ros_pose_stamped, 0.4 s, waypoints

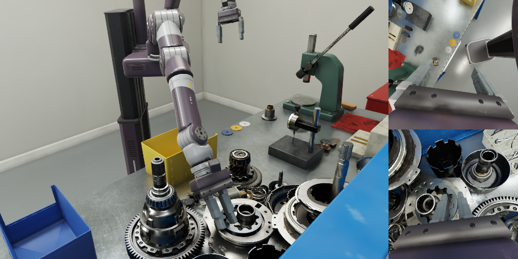R 278 -818 84, 37 -57 -73, -84 -54 0, 24. L 343 5 390, 5 -33 -94, -89 41 -19, 94. Camera 238 -1341 597, -5 89 -44, 100 4 -4
right_pose: {position: {x: 0.2780, y: -0.8180, z: 0.0843}, orientation: {x: 0.817, y: -0.446, z: 0.322, w: 0.174}}
right_gripper: {position: 0.0238}
left_pose: {position: {x: 0.3433, y: 0.0051, z: 0.3899}, orientation: {x: 0.521, y: -0.836, z: 0.155, w: 0.069}}
left_gripper: {position: 0.0940}

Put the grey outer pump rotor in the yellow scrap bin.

right_pose: {position: {x: 0.2789, y: -0.8200, z: 0.0832}, orientation: {x: 0.816, y: -0.446, z: 0.323, w: 0.176}}
left_pose: {position: {x: 0.3433, y: 0.0049, z: 0.3899}, orientation: {x: 0.521, y: -0.836, z: 0.155, w: 0.069}}
